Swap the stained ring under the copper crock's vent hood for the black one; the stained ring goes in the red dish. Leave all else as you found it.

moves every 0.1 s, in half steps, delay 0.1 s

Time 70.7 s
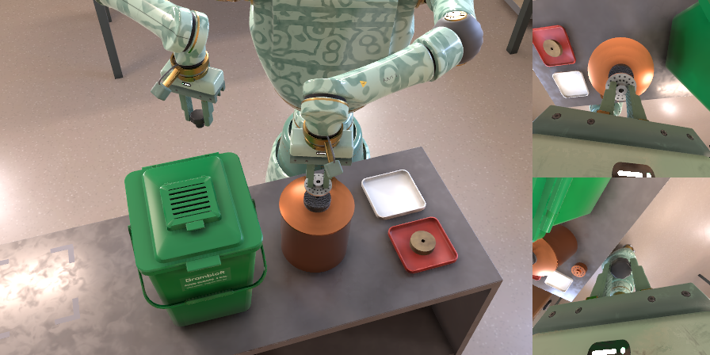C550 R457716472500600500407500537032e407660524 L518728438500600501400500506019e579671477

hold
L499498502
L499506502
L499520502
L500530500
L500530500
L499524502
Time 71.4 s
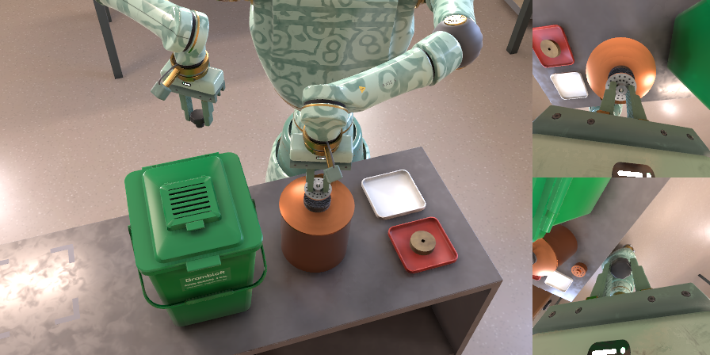C550 R457716472500600500407500537032e407660524 L518732438500600501400500506019e579673477

L499518502
L500510500
L502504501
hold
hold
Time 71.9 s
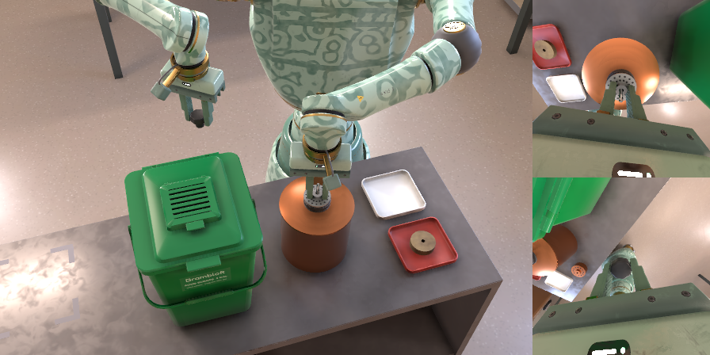C550 R457716472500600500407500537032e407660524 L518736438500600501400500506019e579676476

L499498502
L499498502500500500540
L500498500500500500540
L500498500499500502540
L499500502499500502531
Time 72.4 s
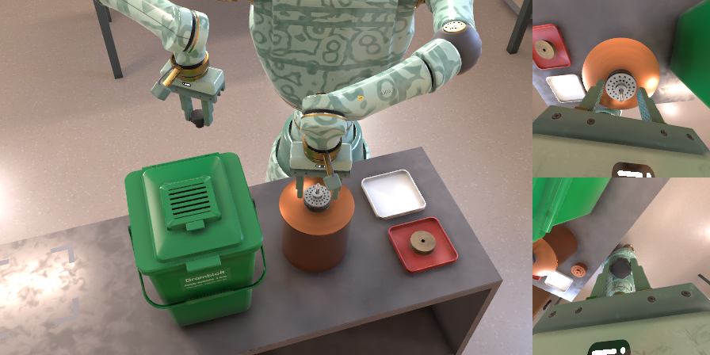C550 R457716472500600500407500537032e407660524 L518736438500600501400500506059e579676476

hold
hold
L501488502
L502468501
L501450502
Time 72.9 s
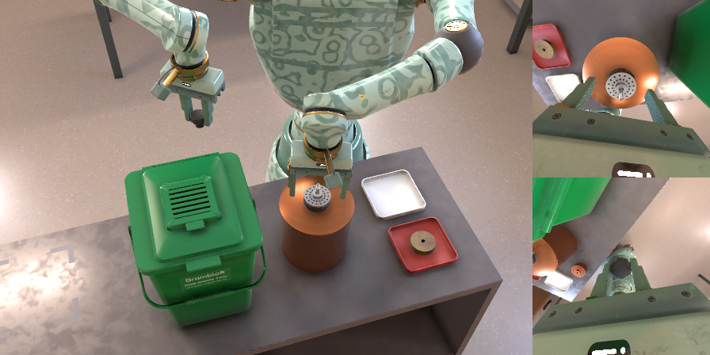C550 R457716472500600500407500537032e407660524 L518735438499600501400499506088e580675476

L501440504
L503446513499500498500
L508464533
L513484558
L518500578
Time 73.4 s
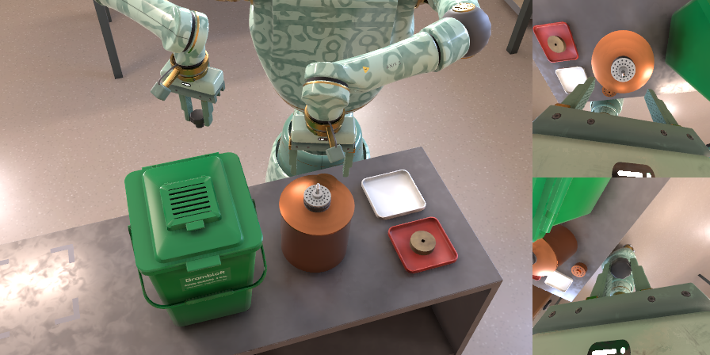C550 R457716472500600500407500537032e407660524 L519722443500600500400500506088e582667478

L522512593e552470508
L524520602e545474508
L521534597
L519554584
L514576564
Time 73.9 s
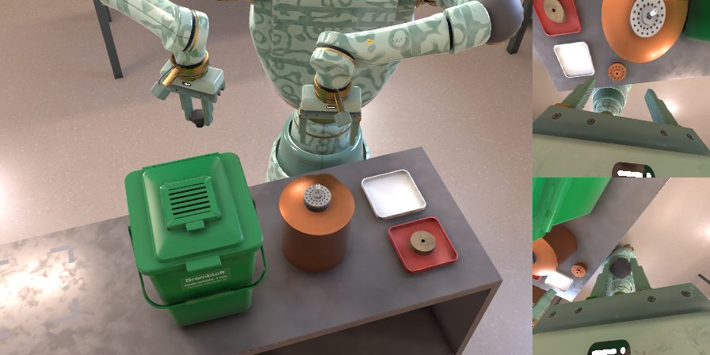C550 R457716472500600500407500537032e407660524 L524728467500600499400500506088e594661479

L508594539502502501500
L503598519
L500594506
L499582502
L499568502
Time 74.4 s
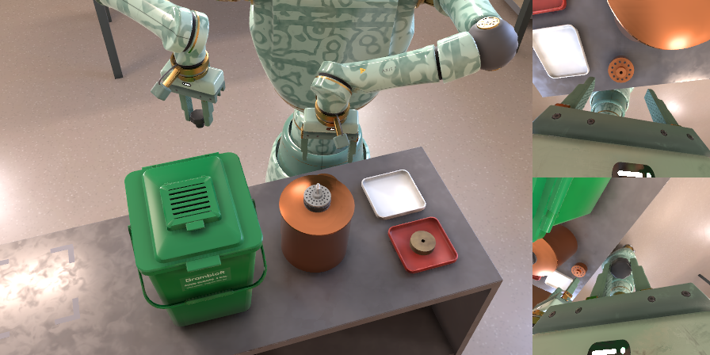C550 R457716472500600500407500537032e407660524 L525753474500600500400500507088e594673476

L499550502
L500532500
L500518500
L502506501
hold
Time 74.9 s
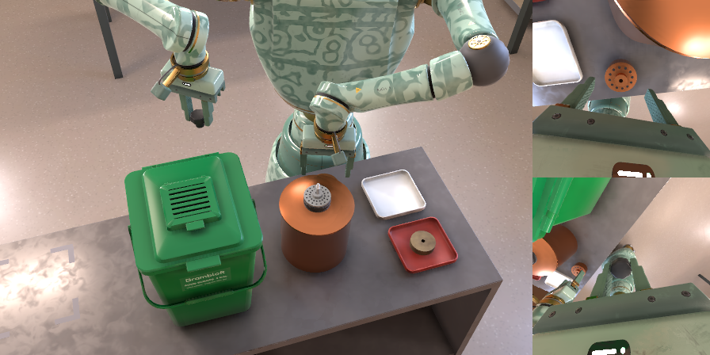C550 R457716472500600500407500537032e407660524 L525764474500600500400500507088e593681474

hold
hold
L500514500
L500530500
L500540500502500501500
L498542499
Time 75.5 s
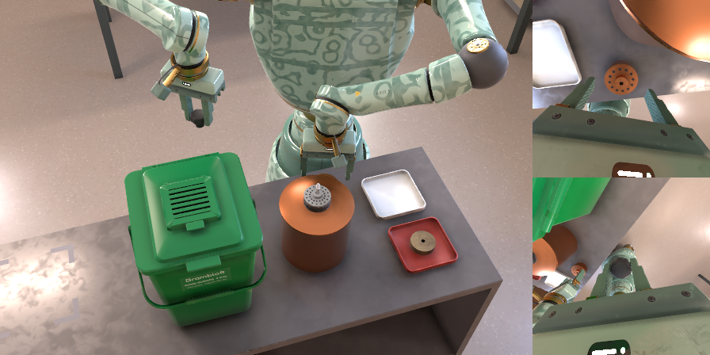C550 R457716472500600500407500537032e407660524 L525767474500600500400501507088e592684474

L498538501
L499530502
L500522500499498502500e504524501
L500516500
hold
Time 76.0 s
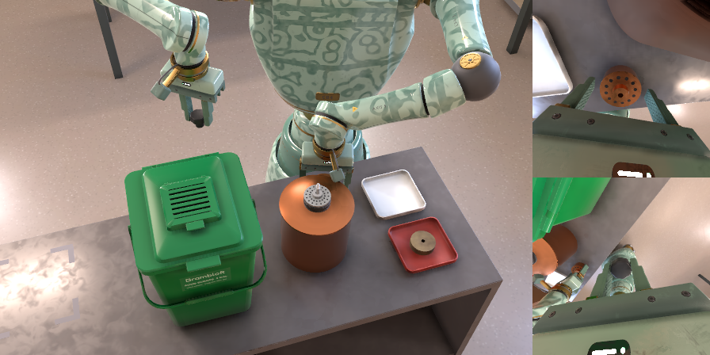C550 R457716472500600500407500537032e407660524 L525777474500600500400500507088e592692474

hold
hold
L501498502500500500474
hold
hold
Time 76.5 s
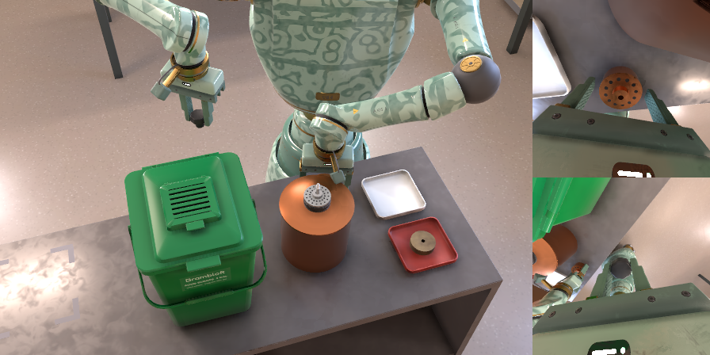C550 R457716472500600500407500537032e407660524 L525778474500600500400500506074e592693474

L500500500
hold
L500500500500500500494
L499488502
L499470502
L502446501
L502424501
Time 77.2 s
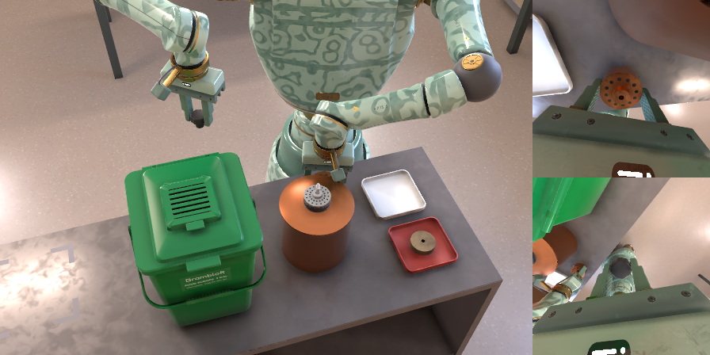C550 R457716472500600500407500537032e407660524 L525775474499600500400499506067e592690474

L501408502
L502400501
L500398500499502498500
L500396500
L500396494
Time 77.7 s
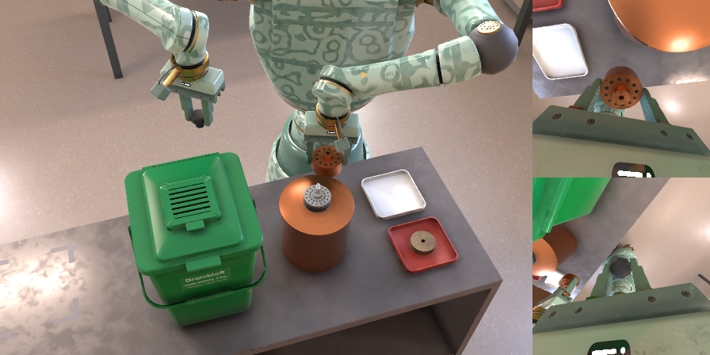C550 R457716472500600500407500537032e407660524 L525750474500600500400500507067e595673476

L497398481
L492408461
L486422438
L482440421
L482458408
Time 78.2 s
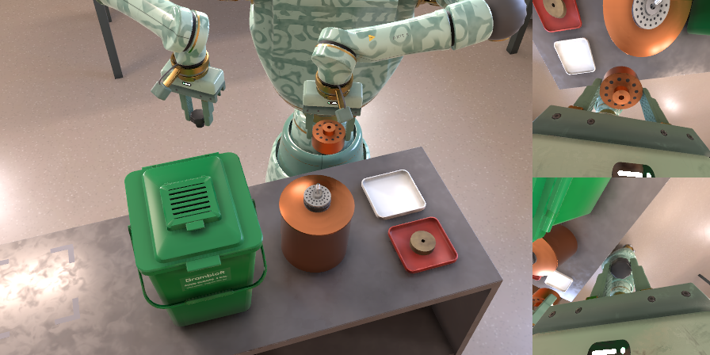C550 R457716472500600500407500537032e407660524 L523724466500600500400500507067e594659480

L480470407
L482478414
L484490429
L488508445
L492528462
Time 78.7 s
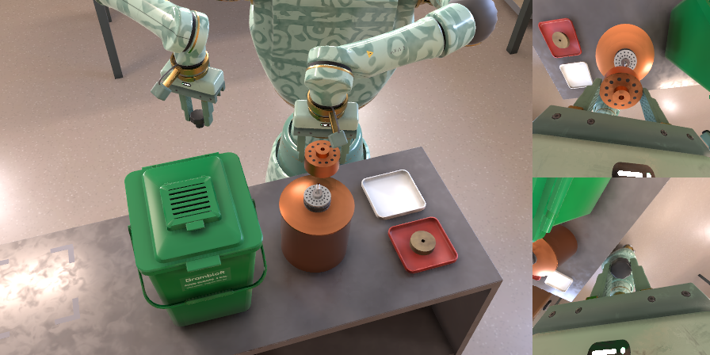C550 R457716472500600500407500537032e407660524 L519716443500600501400500507067e582662479

L496546482
L499550496
L500538500
L502522501
L502510501
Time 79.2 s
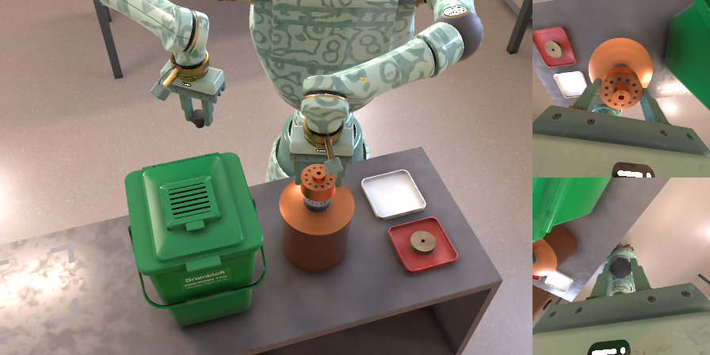C550 R457716472500600500407500537032e407660524 L518727438500600500400500507067e579669478

hold
hold
L499498502
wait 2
L499500502
L501502502
L501506502
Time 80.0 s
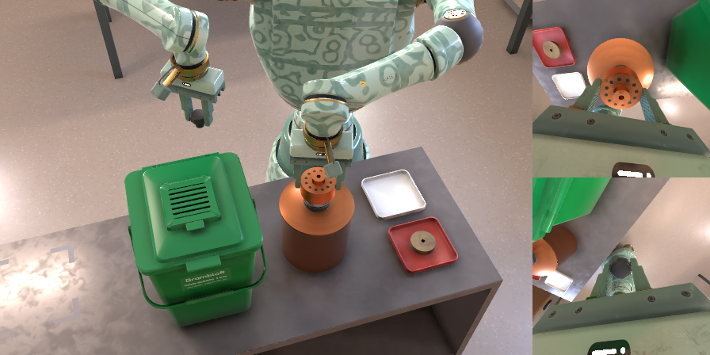C550 R457716472500600500407500537032e407660524 L518728438500600500400500507067e579670477

L501506502
L499506502
L500508500
L499508502
L499508502
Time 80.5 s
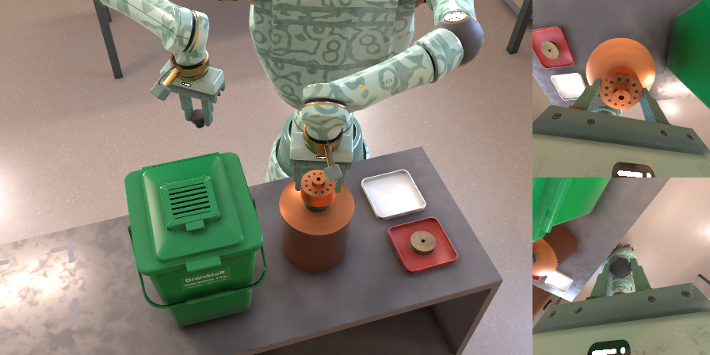C550 R457716472500600500407500537032e407660524 L518731438500600500400500507067e579671477

hold
L502500501
hold
hold
hold
L499512502
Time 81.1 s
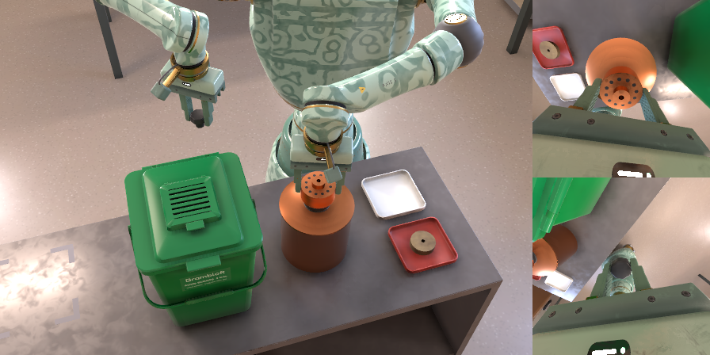C550 R457716472500600500407500537032e407660524 L518732438500600500400500507067e579672477

L499526502
L500524500
L500516500
L499508502
hold
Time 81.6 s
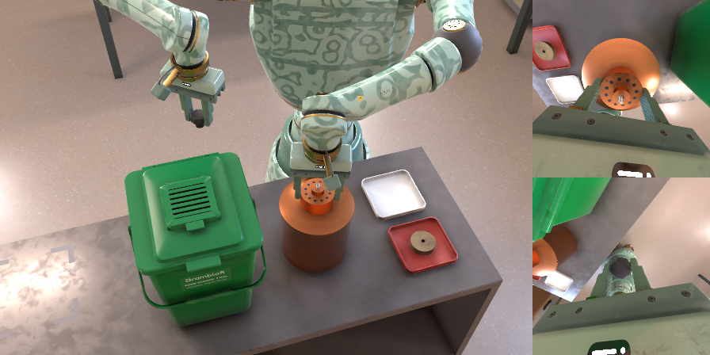C550 R457716472500600500407500537032e407660524 L518737438500600500400500507067e579675476

hold
hold
L501500502500500500521
hold
L500500500
hold
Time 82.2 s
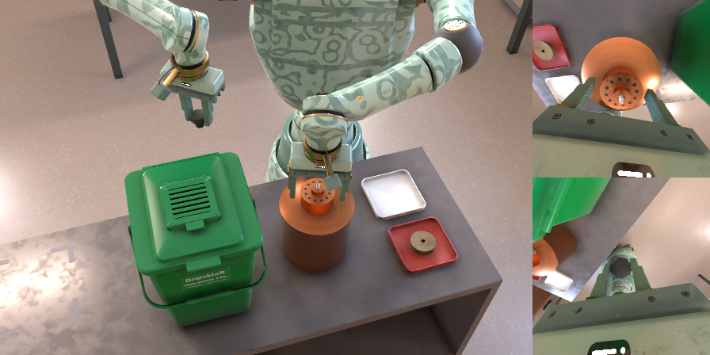C550 R457716472500600500407500537032e407660524 L518737438500600500400500507087e580675476

L499490502
L501472502
L502454501
L502442501
L507438506
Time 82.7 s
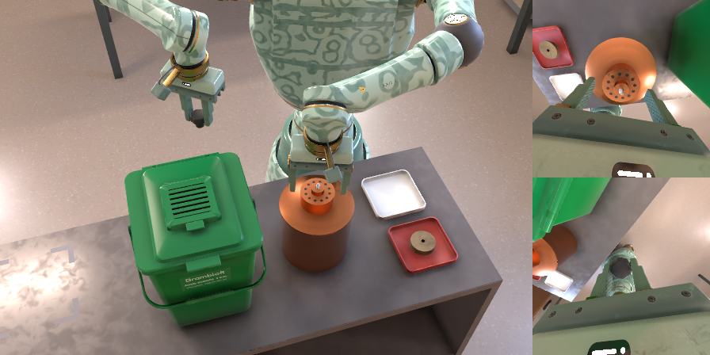C550 R457716472500600500407500537032e407660524 L518730438500600500400500507087e579672477

L517446513
R511498497 L534460526
R528498487 L554476538
R549498474 L568490548
R566498462 L576494554
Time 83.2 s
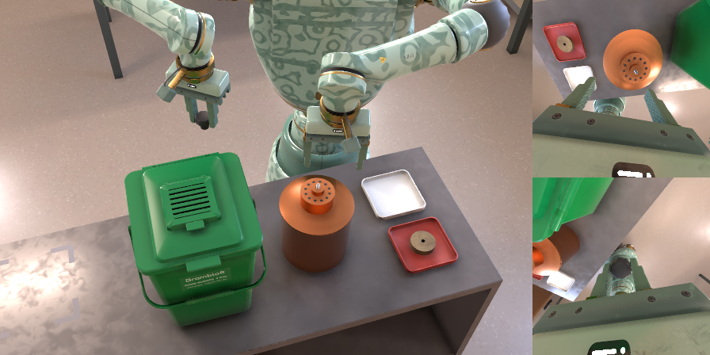C550 R461716470500600500407500537032e409659521 L526719444500600499400500507087e589663478

R581498456 L582494558
R589498454 L584496558
R592498451 L583496560
R593498449 L583496560
R595498449 L582496558
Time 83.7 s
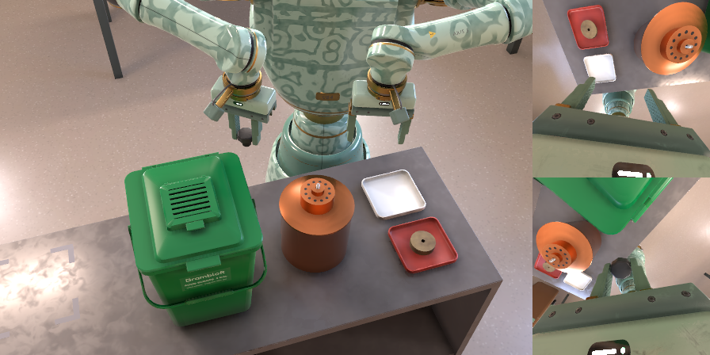C550 R484716457499600500407499537032e426656504 L548718459499600499400499507087e615659484

R595498449499500498500 L576496554
R592498451 L567496549
R585500453 L557498542501500498500
R574506458 L545498533
R556516468 L532498525
